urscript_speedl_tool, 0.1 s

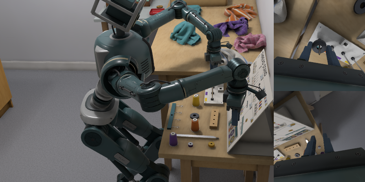R 282 817 1100, 1 100 0, -41 1 -91, 22. L 308 949 1696, 0 100 1, 9 1 -100, 41. Base. Camera 1021, -5 52 86, 100 9 0

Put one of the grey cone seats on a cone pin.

speedl(in_tool([0.000, 0.000, 0.000, 0.00, 0.00, 0.00]), a=5) # right
rq_move(204) # right
speedl(in_tool([-0.001, -0.001, 0.073, 0.00, 0.00, 0.00]), a=5) # left
rq_move(174) # left
set_base([0.000, 0.000, 0.00])
